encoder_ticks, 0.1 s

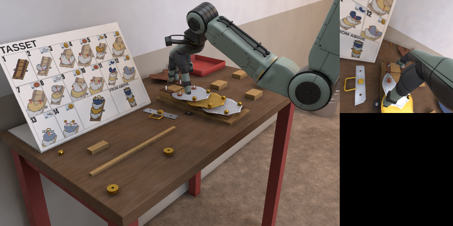R joints -15 7 113 -21 -89 31, 590 79 884, 0 0 -100, 93 -36 0, 115, tips 19 -13 148, 30 121 150, 8 125 150, -13 49 79. Torso joints 660. Base. Camera -190 783 1277, 69 -58 -43, -65 -76 -1
1874,2129,3333,1806,1036,2401,115,19,-13,148,30,121,150,8,125,150,-13,49,79,660,0,0,2048

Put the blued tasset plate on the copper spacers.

1896,2116,3348,1822,1043,2375,105,19,-6,149,30,116,150,8,115,150,-13,49,79,660,0,0,2048
